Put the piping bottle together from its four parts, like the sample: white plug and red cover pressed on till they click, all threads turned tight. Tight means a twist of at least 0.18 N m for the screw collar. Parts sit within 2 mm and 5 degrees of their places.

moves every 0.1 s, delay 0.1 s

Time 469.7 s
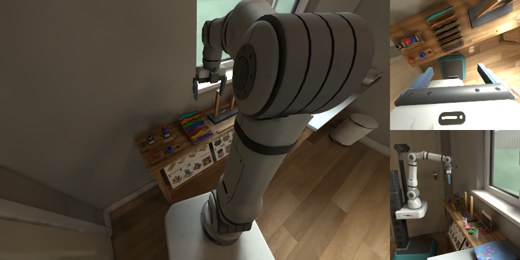C547 R518583378500600500596500529110e527516287

hold
B501500496
B502500487
B504500471
R501500500 B506500454
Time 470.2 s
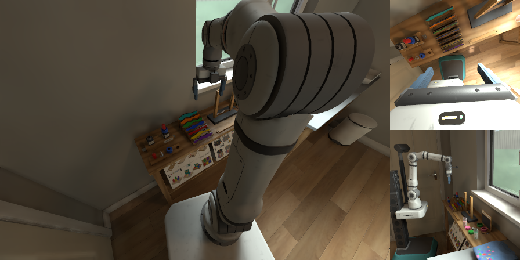C547 R518583378500600500596500529110e527516286

B509499436
B510499422
R501500500 B511498409
B512498400
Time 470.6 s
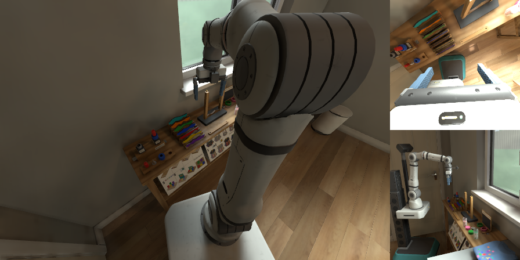C547 R518583378500600500596500529110e527516286

R501500500 B512497394
R501500500500501500500 B512496391
B512495393
B512493401
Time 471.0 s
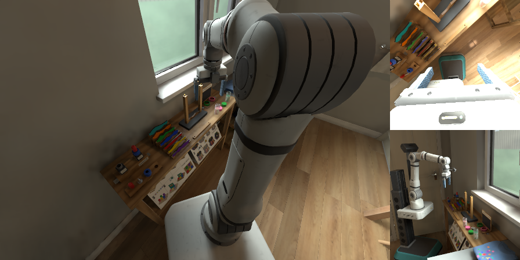C547 R519583378500600500596500529110e527516286

R500500501 B511491413
B507492424
B506489441
R500501500500499500500 B505488457
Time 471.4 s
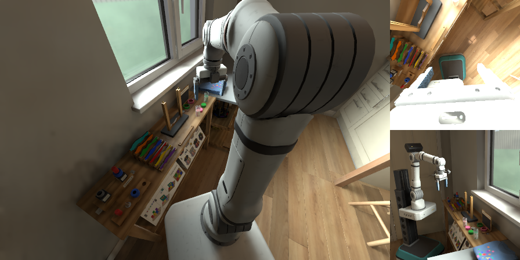C547 R519583378500600500596500529110e527516287

B503488473
R498500499
R498499500
hold
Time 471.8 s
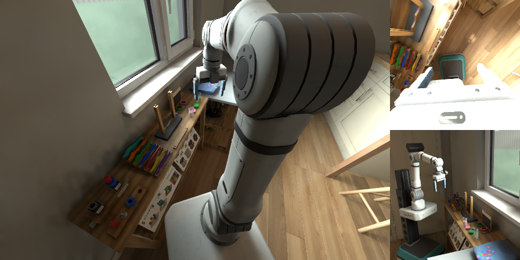C547 R518584378500600500596500529110e527516286

hold
hold
R498502505500500500460 B500500500
R496506512500500500460
R492512525500497500460
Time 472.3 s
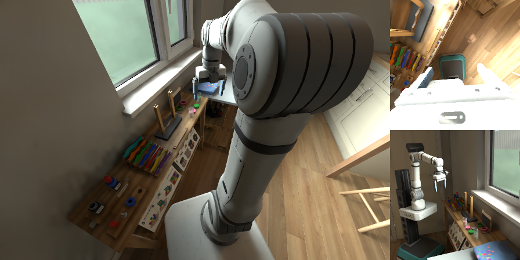C547 R517584380500600500596500529103e527516289

R488517534500494500460
R485522542500492500460
R484525546500490500460
R484527547501489500463
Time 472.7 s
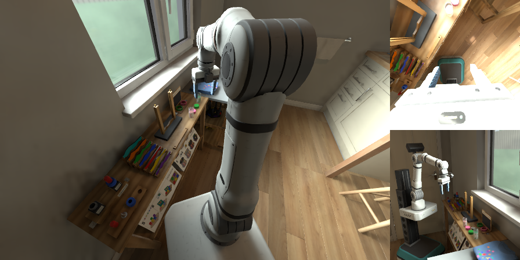C547 R512591394500600499593500538067e524521306

R484528546501489500500
R484528545501490500500
R484529545500490500500
R484530545500489500500
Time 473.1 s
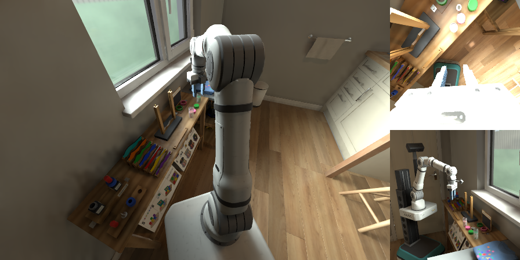C547 R506603413500600499586500551034e520530326

R485532544501489500500
R486534543501489501500
R486535541501489501500
R486537540501490500500
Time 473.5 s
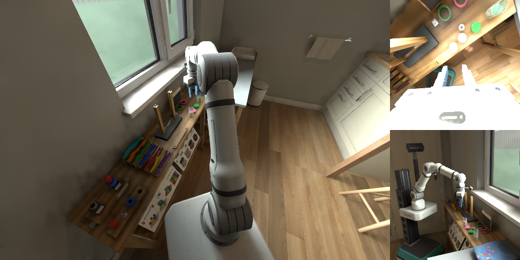C547 R499616432500600499576500565034e515545344

R487538538501490500500
R488541534500489500500
R489544531500489500500
R491545524501490500500
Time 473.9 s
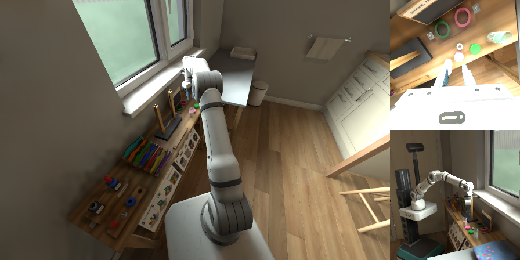C547 R495631445500600499567500574034e512560355

R495541516501492500500
R498530509501495500500
R499520504
R499509501
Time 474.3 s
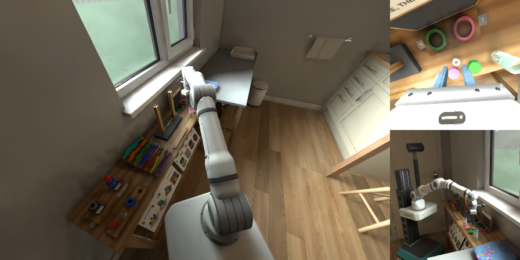C547 R492648453501600500558500582034e510575363

R500502500
hold
hold
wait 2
R501503500
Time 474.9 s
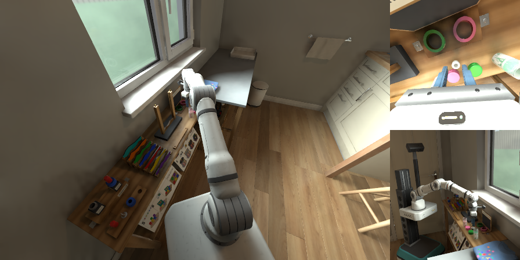C547 R492650453500600500558500582034e510575364

R501507500
R502513499
R503517499
R503515500
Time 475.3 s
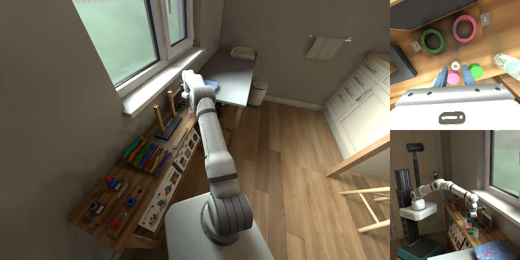C547 R492654453500600500558500582034e510576364

R501510500
R500505500
hold
hold
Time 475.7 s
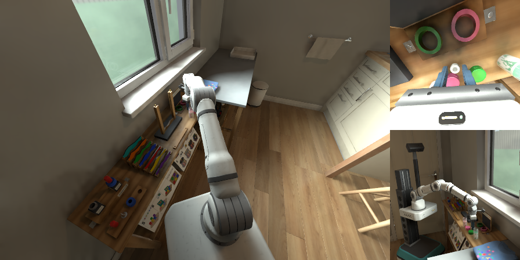C547 R493657453500600500558500582034e510577365

R500499500500500500466
hold
hold
hold
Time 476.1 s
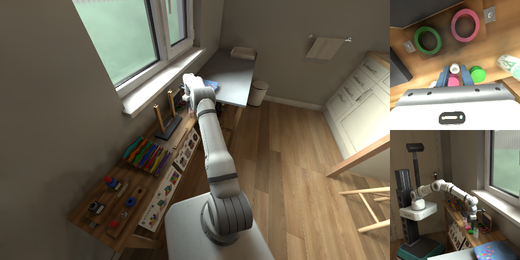C547 R493658453500600500558500582024e510578365

hold
hold
R500494500
R500486500
R500477499
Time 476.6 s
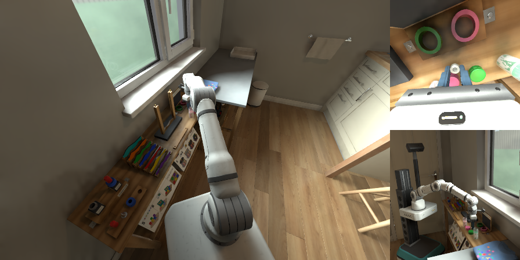C547 R493656453500600500558500582023e510577364

R501472498
R504464493500499500500
R506459485500498500500
R504456475500494500500
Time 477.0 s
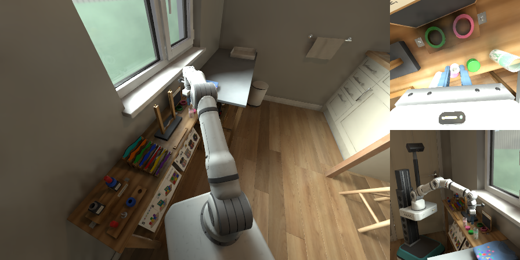C547 R494641450500600500557500582023e512568360

R499457467500490500500
R493461460499488500500
R489466455499487500500
R487471453499486500500
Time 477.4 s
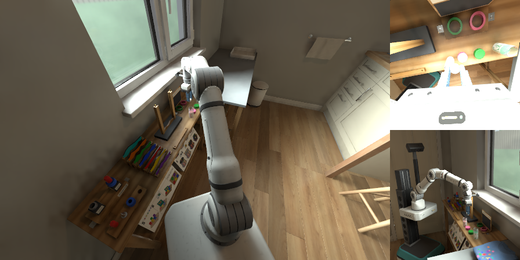C547 R493627437500600500545500589023e512553350

R485474452500485500500
R483477451500485500500
R481479450499486500500
R480482450499486500500
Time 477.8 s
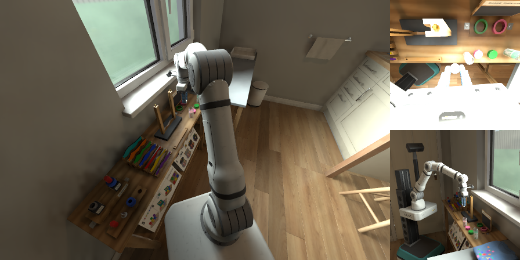C547 R486617417500600501525499597023e512536333

R479484450499486500500
R478486450500486500500
R477487450500486500500
R477489449499485500500
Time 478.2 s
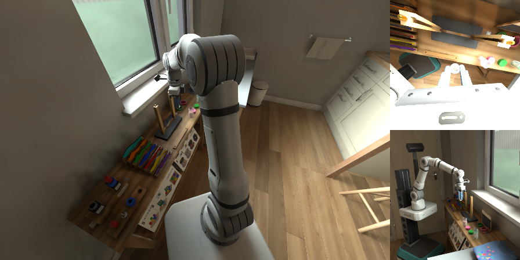C547 R477610396500600501505499600023e511526316

R477490449499485500500
R476491449499486500500
R475492449499486500500
R475494450499486500500
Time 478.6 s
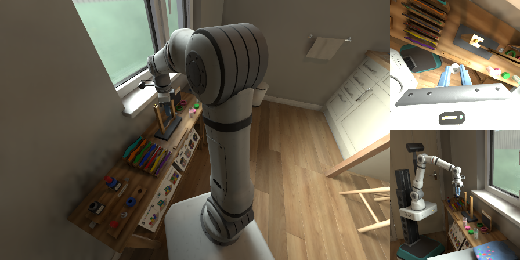C547 R468606375501600500484500599023e513520301

R474495450500486500500
R474496450500486501500
R473497449499485501500
R473498450499485500500
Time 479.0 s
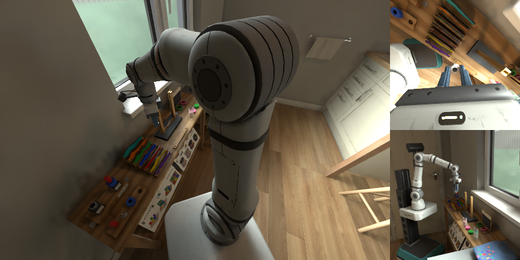C547 R457604354500600501464499593023e515517289

R472499450499486500500
R472501450499486500500
R472502451500486501500
R471504451500486501500
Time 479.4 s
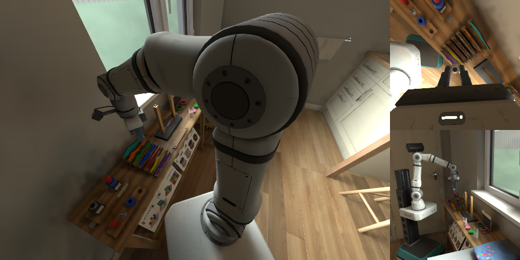C547 R446605333501600500445500584023e517516282

R471505451499486500500
R470507452499486500500
R469509453499486500500
R469511453499486501500
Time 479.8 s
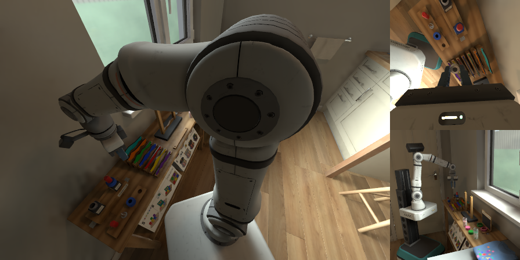C547 R434607313501600501430500571023e515516280

R468513454499485501500
R468516456500485500500
R467520458500486500500
R466526461499486501500
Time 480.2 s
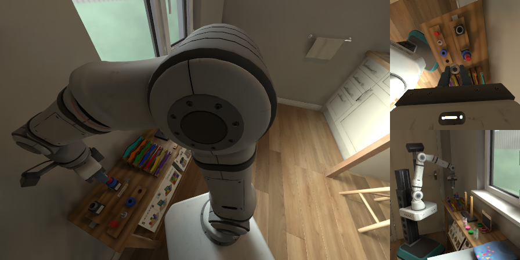C547 R421613294501600501416500554023e506518278

R468530466499486501500
R471534475500489500500
R475535484500492500500
R482529493
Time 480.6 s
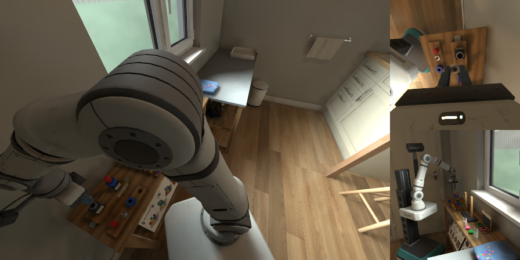C547 R408627281501600501407500538023e488523276

R490519498499498501500
R496509500
hold
hold
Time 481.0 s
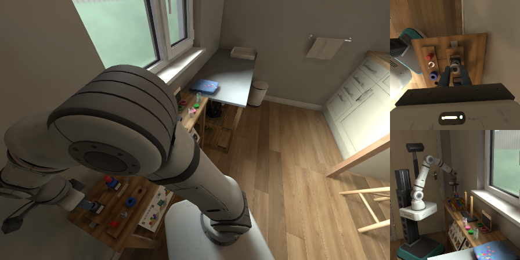C547 R405632280500600500407500536023e484525276

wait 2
R500506502
R500512504
R500515504
R500513502
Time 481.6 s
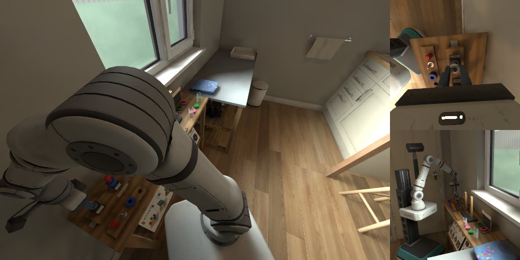C547 R405635281500600500407500536023e483526276

R500511500
R500510500
R500512500
R500516500
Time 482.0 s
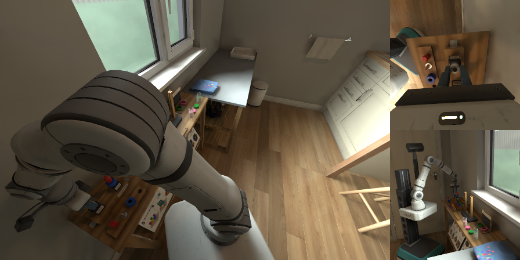C547 R405639282500600500407500536023e480527277

R500517500
R500519500
hold
R500516500
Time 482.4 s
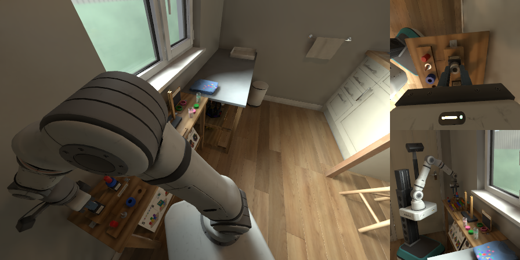C547 R404639282499600500407499536023e479527277

R500511500
R500504500
R500499500
R500494500
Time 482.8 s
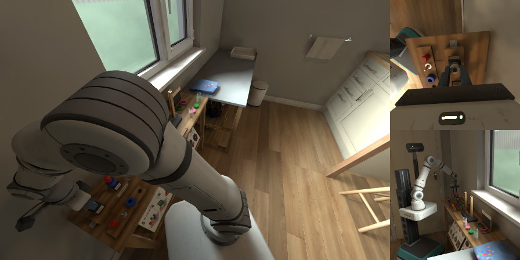C547 R405639282500600500407500536023e481527277

R500493500
R500495500
hold
R500499500
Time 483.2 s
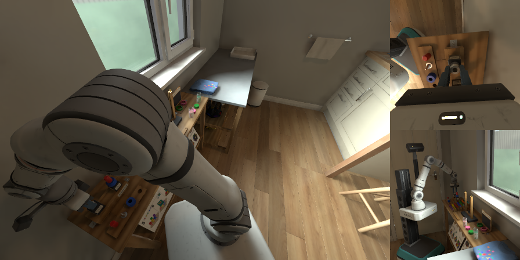C547 R405637282500600500407500536023e482527277

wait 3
R500503500
R500506500
R500506500
R500503500500500500514
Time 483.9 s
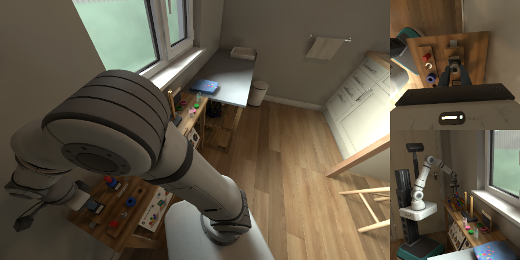C547 R405639282500600500407500536023e481527277

hold
hold
hold
hold
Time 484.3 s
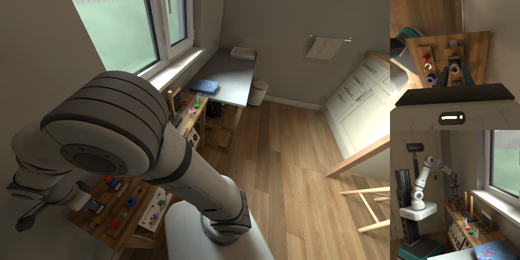C547 R405639282500600500407500536037e481527277

hold
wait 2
R500493500
R503487499500500500493
R512482498
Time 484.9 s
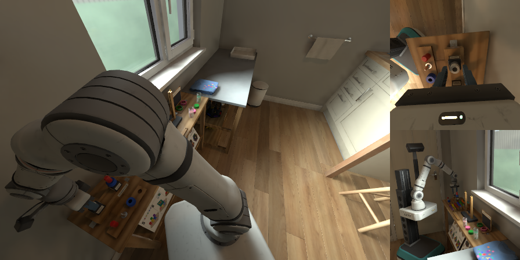C547 R405638282500600500407500536037e481527277

R523484496
R536496493
R544512491
R544525492
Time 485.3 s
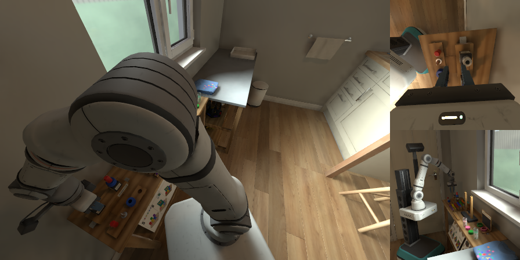C547 R416634279500600500407500536030e490522276

R537529493
R524525496
R513518498
R505509499
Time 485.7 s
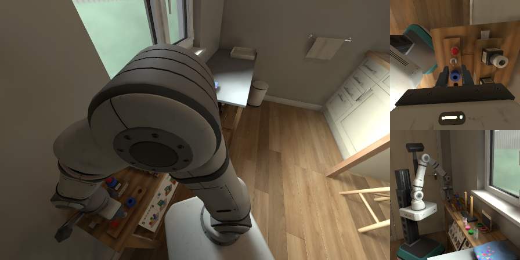C547 R429645277500600500407500536030e495521275

R501503500
hold
hold
hold
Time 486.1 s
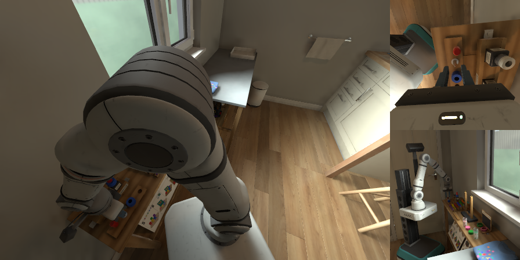C547 R430646277500600500407500536030e495521275

R500505500
R500510500
R500518500
R500522500
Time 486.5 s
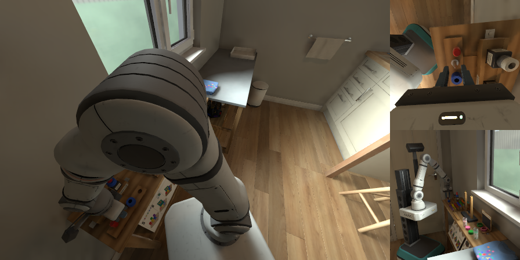C547 R430649277500600500407500536030e493521275

R501520500
R501514500
R500507500
hold
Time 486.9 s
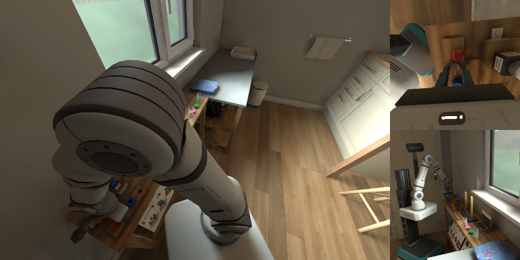C547 R430656277500600500407500536030e487524275

hold
R500499500500500500470
hold
hold
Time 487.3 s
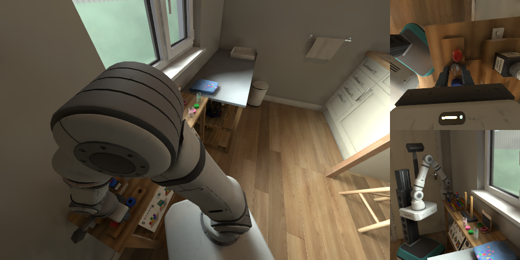C547 R430657277500600500407500536026e486524275

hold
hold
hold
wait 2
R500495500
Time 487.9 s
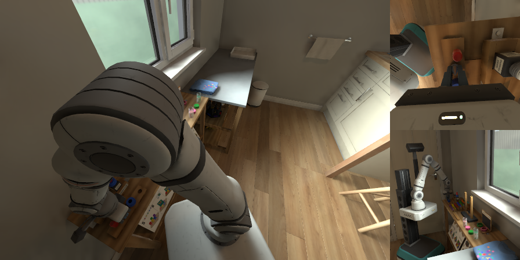C547 R430657277500600500407500536012e486524275

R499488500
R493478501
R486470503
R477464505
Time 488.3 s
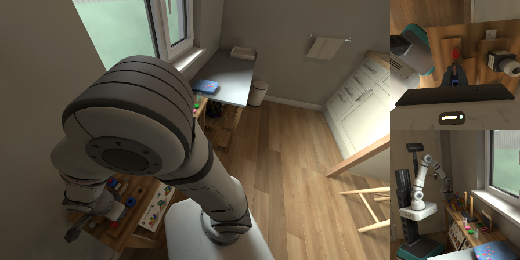C547 R427648277500600500407500536013e491522275

R471462505
R466463506
R464466506
R466475506
